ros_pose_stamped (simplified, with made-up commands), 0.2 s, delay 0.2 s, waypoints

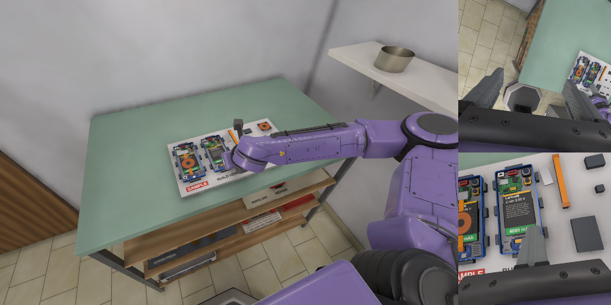R 506 -189 37, 63 1 -78, 1 -100 0, 0. L 504 339 385, 28 -18 -94, 17 -96 23, 94. Base. Head -22 48. Camera 120 -29 530, 62 -25 -74, -37 -93 0
right_pose: {position: {x: 0.5059, y: -0.1887, z: 0.0375}, orientation: {x: -0.943, y: -0.006, z: -0.333, w: 0.001}}
right_gripper: {position: 0.0000}
left_pose: {position: {x: 0.5037, y: 0.3393, z: 0.3849}, orientation: {x: 0.980, y: 0.102, z: 0.132, w: 0.104}}
left_gripper: {position: 0.0940}
base: {forward: 0.0000, left: 0.0000, turn_left: 0.000}
head: {pan: -0.384, tilt: 0.836}

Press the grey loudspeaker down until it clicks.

right_pose: {position: {x: 0.5132, y: -0.2240, z: 0.0575}, orientation: {x: -0.947, y: -0.002, z: -0.323, w: 0.001}}
right_gripper: {position: 0.0001}
left_pose: {position: {x: 0.5063, y: 0.3388, z: 0.3849}, orientation: {x: 0.981, y: 0.102, z: 0.131, w: 0.104}}
head: {pan: -0.383, tilt: 0.836}
